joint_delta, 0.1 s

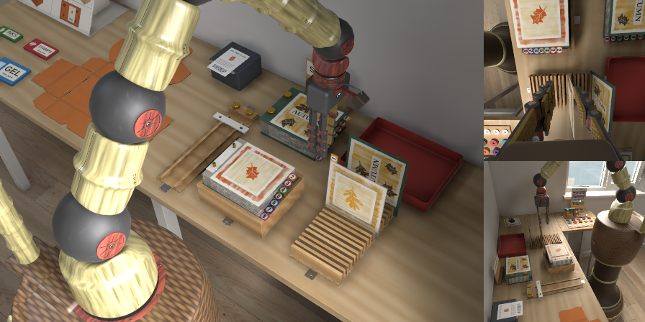R joints 12 32 -1 109 0 43 -100, 574 -113 1039, -7 1 -100, 100 -2 -7, 34. Torso joints 319. Base. Camera -253 -620 2075, 49 45 -75, 61 -79 -8

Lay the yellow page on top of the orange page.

R540528498458489520468480 B500500500
